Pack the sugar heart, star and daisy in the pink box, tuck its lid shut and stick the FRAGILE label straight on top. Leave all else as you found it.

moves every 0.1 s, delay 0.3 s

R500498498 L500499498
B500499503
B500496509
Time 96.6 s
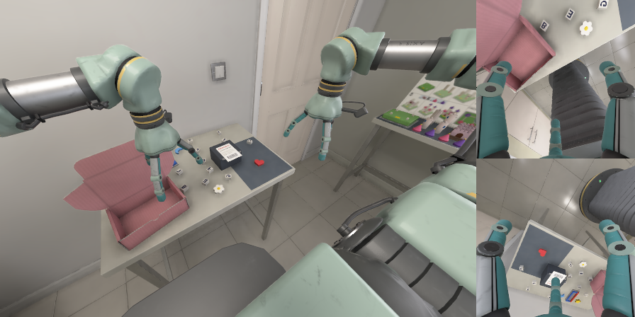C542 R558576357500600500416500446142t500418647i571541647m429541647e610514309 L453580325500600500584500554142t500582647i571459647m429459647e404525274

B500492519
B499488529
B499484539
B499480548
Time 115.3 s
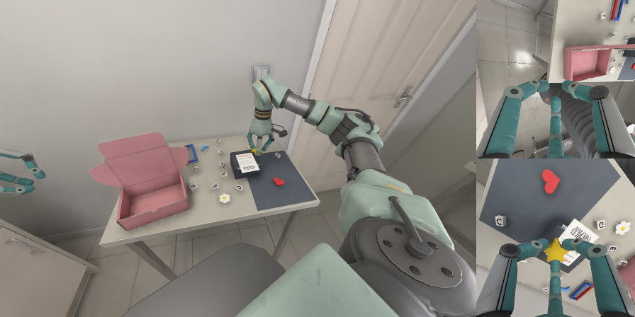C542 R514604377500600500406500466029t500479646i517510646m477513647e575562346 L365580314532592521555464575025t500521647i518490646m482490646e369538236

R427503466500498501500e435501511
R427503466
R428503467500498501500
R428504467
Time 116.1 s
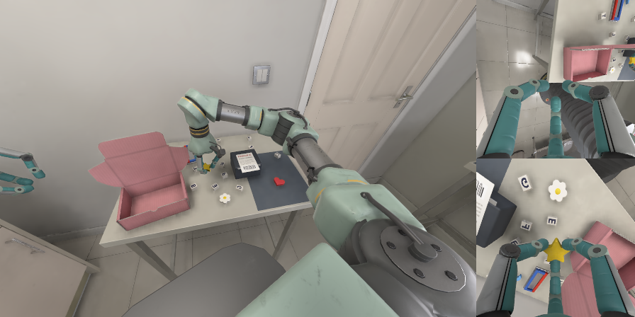C542 R459608352501600500407500463029t500479646i517510646m477513647e531563351 L365580314532592521555463575025t500521647i518490646m482490646e370538236

R428504467t499504499i493500498m514493495
R429503468501499501500t499503499i495501498m512494495
R433502469501498501500t499504499i493500498m513493495
R440502472t499505498i492500497m514492494
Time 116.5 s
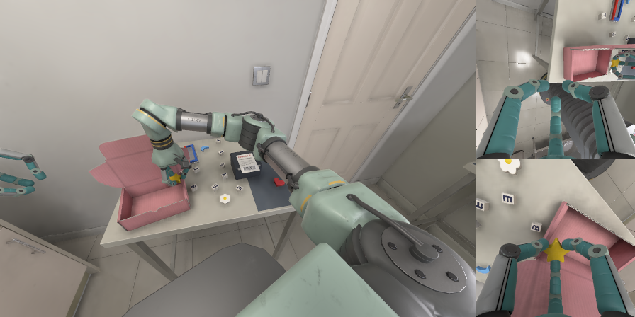C542 R437610342500600499408500461029t500479646i517510646m477513647e506562344 L365581314532592521555463575025t500521647i518490646m482490646e370538235

R455501479t499505498m515492493
R470501486t499505498
R486500493t499505498e482494485
R496499497t499502499i495501499m511494496
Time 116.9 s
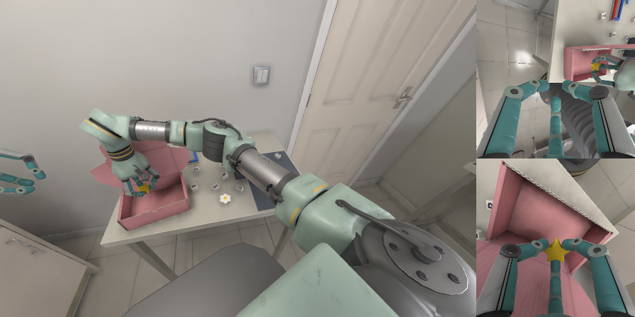C542 R413611331500600500409500460029t500479646i517510645m477513647e485560330 L365581314532592521555463575025t500521647i518490646m482490646e370538236

hold
hold
hold
hold
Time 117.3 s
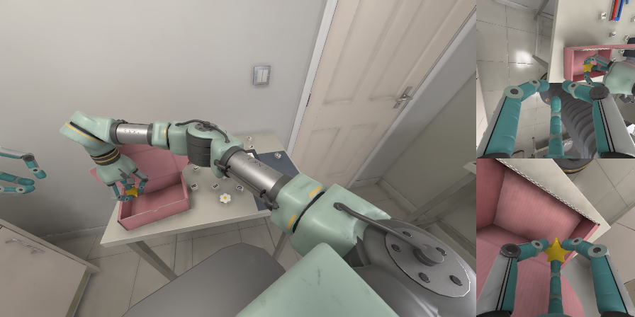C542 R411611330500600500409500460029t500479646i517510646m477513647e481558327 L365580314532592521555463575025t500521647i518490646m482490646e370538236

hold
R503499500
R504499500
R504499500
hold
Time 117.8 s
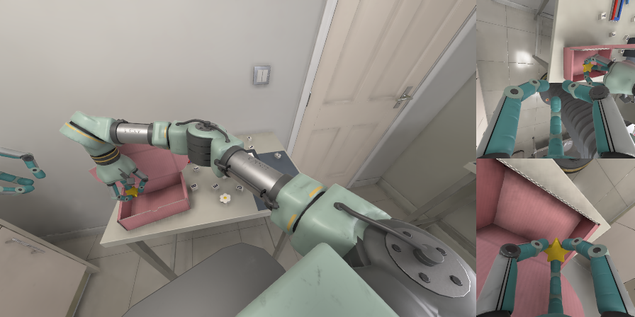C542 R411611330500600500409500460030t500479646i517510646m477513647e482558327 L365580314532592521555463575025t500521647i518490646m482490646e370538236

hold
R502500499
R502508499
R502519500500499499500
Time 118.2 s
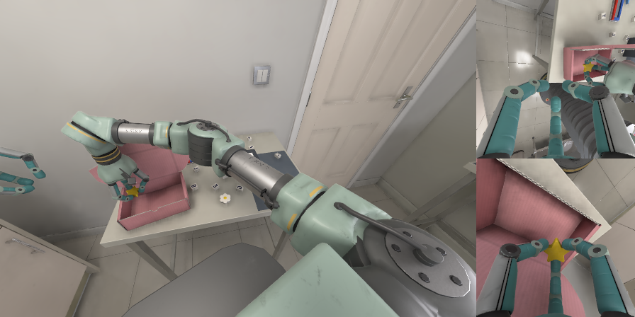C542 R411611330500600500409500460030t500479646i517510646m477513647e482558328 L365580314532592521555463575025t500521647i518490646m482490646e370538236

R503535500
R502546500
R502547499
R502541499
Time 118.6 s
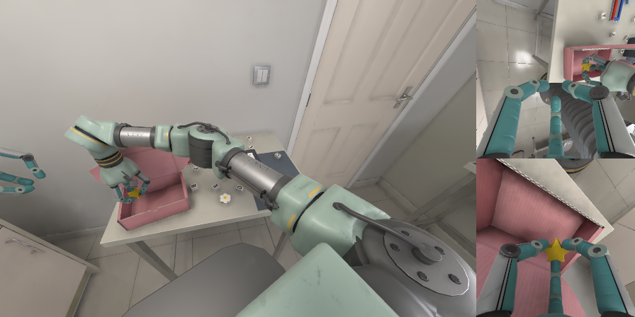C542 R411617330501600500409501459030t500479646i517510646m477513647e482562327 L365580314532592521555463575025t500521647i518490646m482490646e370538236

R502527499
R502515499i496501499m509495497
R502505499t500501500i499500500m503498499
Rt500499500i501500500m499500500
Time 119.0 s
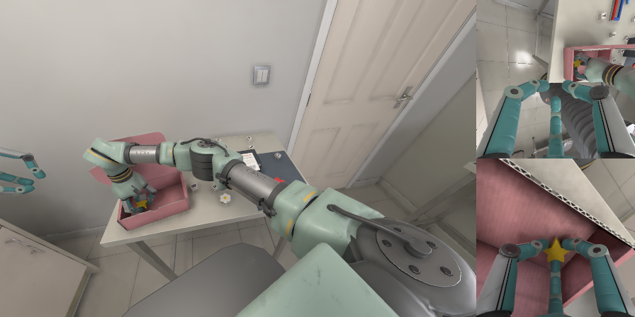C542 R411632330501600500409501459030t500479646i517510646m477513647e482572325 L365580314532592521555463575025t500521647i518490646m482490646e370538236

Rt500498500i502501500m498501500
Rt500496500i503503500m497502500
R502500500499500500500t500496500i503503500m497502500
Rm497502500
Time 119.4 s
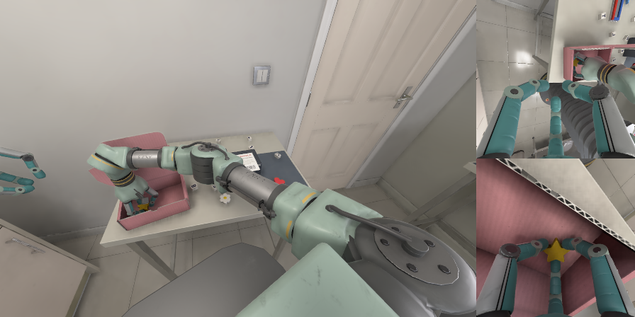C542 R411634330501600500409501459033t500477646i519510646m475514647e482573325 L365580314532592521555463575025t500521647i518490646m482490646e370538236

hold
R502499499m497502501
Rm497502501
hold
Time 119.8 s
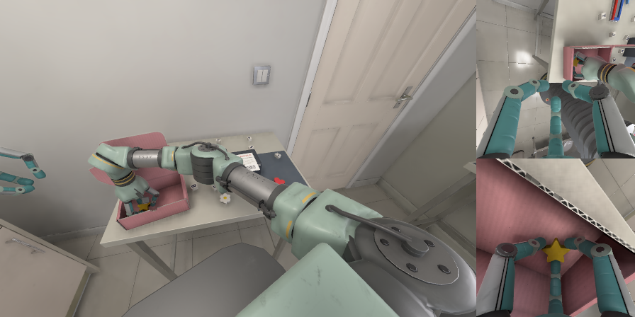C542 R411634330501600500409500459038t500474646i521513646m474515646e482573325 L365580314532592521555463575025t500521647i518490646m482490646e370538236

hold
Rm497501501
hold
R502496499m498501501
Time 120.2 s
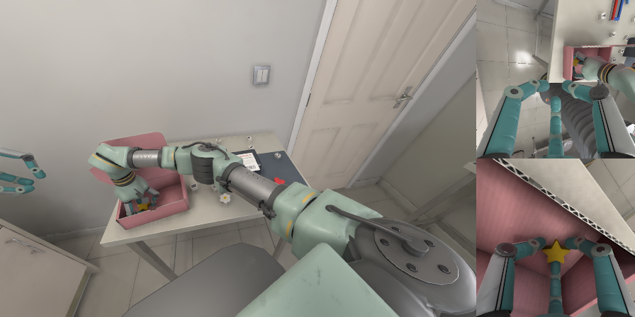C542 R411634330501600500409500459040t500473646i522513646m473516646e482573325 L365580314532592521555463575025t500521647i518490646m482490646e370538236

R502489499
R502475500
R502457500t500499500i502501500m503499500
R509448501500499500500t500497500i504502500
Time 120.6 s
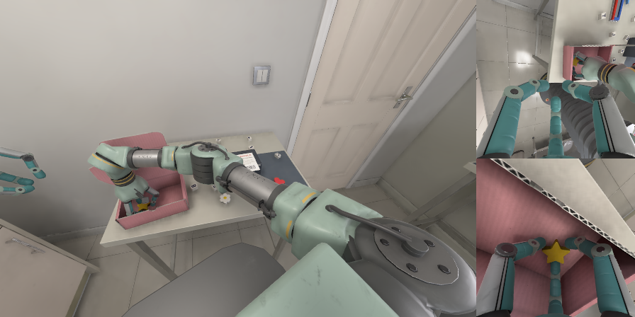C542 R411633330501600499409500459041t500473646i522513646m471516647e482572325 L365580314532592521555463575025t500521647i518490646m482490646e370538236

R520448504500498500500m503499499
R537460508500496500500
R555474513500493500500e549492536
R569488516500491500500e562503539
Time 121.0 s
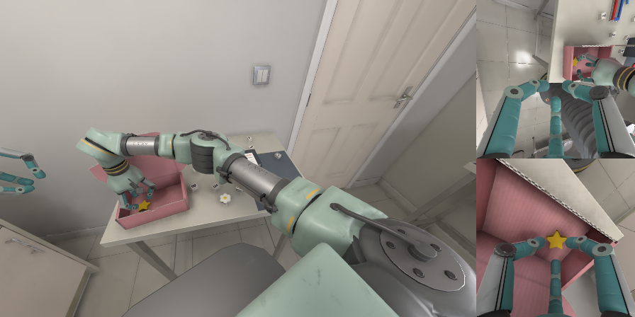C542 R414618331501600500409501458043t500471646i525514646m473515647e484562329 L365580314532592521555463575025t500521647i518490646m482490646e370538236

R578496518499490500500
R580498518499489500500
R581499518500489500500
R581499518500489499500
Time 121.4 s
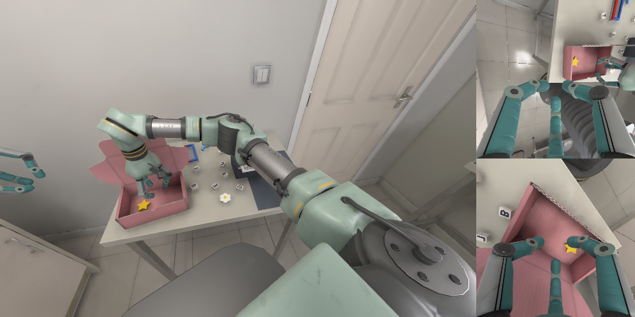C542 R434611336500600500414500449043t500471646i525515646m474515646e504561343 L365580314532592521555463575025t500521647i518490646m482490646e370538236

R581499518500489499500
R581499519499489499500
R580499519499489499500
R580500519499490499500
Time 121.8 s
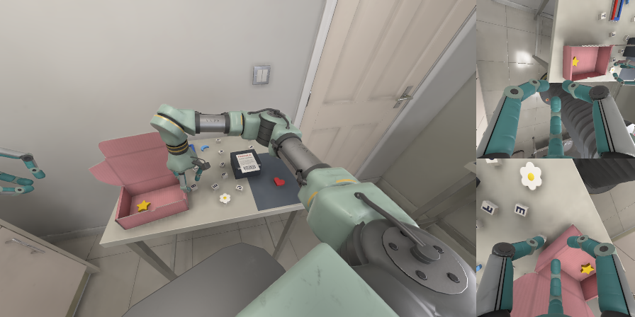C542 R462611343500600500421500438043t500471646i526515646m474515646e532561351 L365580314532592521555463575025t500521647i518490646m482490646e370538236

R580499518500490500500
R580499518500490500500
R580498518500489500500
R580499518500489499500
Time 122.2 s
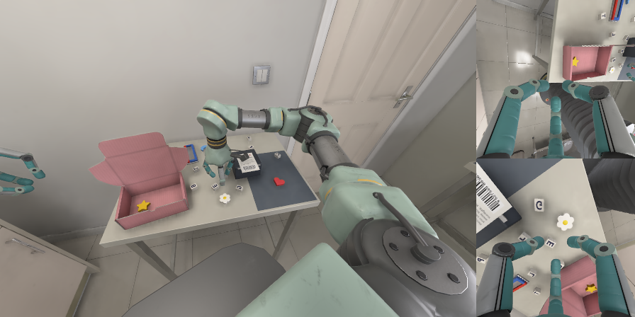C542 R490611351500600500430500429043t500471646i526515646m474515646e560559351 L365580314532592521555463575025t500521647i518490646m482490646e370538236

R580499518500489499500
R577500518500490499500
R573502517500490500500
R562509514500491500500
